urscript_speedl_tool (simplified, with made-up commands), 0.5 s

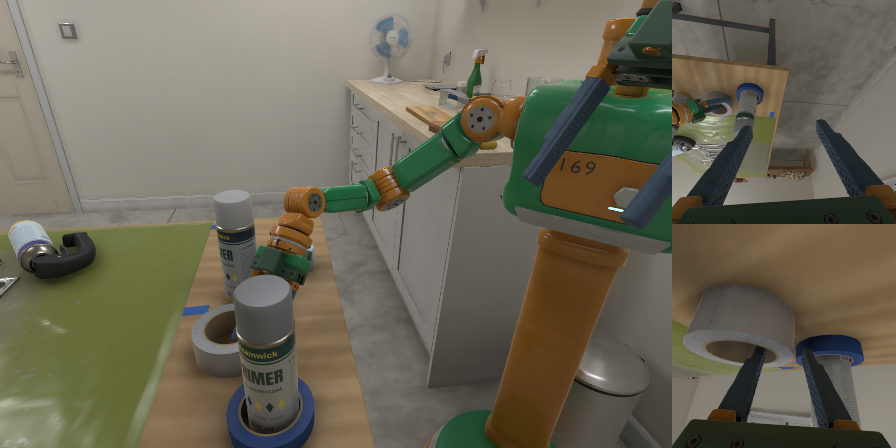R -120 413 439, -31 71 -63, 90 -1 -44, 45. L 201 110 290, -51 84 -20, 36 0 -93, 80. Camera 1199, 0 45 89, 100 -1 0

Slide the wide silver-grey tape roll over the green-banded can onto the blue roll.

right: speedl(in_tool([0.009, 0.001, 0.009, 0.00, 0.00, 0.00]), a=5)
right: rq_move(112)
left: speedl(in_tool([0.000, 0.000, 0.000, 0.00, 0.00, 0.00]), a=5)
left: rq_move(1)
